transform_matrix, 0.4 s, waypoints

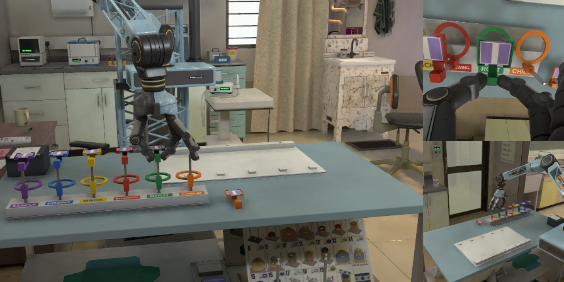R 860 -133 145, -2 3 -100, 8 100 3, 13, tips 0 -22 174, 30 108 170, 0 15 175, -30 95 176. Base. Camera 2092 -330 524, -93 26 -27, 27 96 -1
matrix: -0.997 0.077 -0.024 0.860 0.076 0.997 0.029 -0.133 0.026 0.027 -0.999 0.145; gripper: 0.013; thumb: 0.000 -0.022 0.174; index: 0.030 0.108 0.170; middle: 0.000 0.015 0.175; ring: -0.030 0.095 0.176
base: 0.000 0.000 0.000

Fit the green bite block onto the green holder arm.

matrix: -0.997 0.078 -0.024 0.861 0.077 0.997 0.029 -0.133 0.026 0.027 -0.999 0.155; gripper: 0.016; thumb: 0.000 -0.024 0.174; index: 0.030 0.109 0.170; middle: 0.000 0.016 0.175
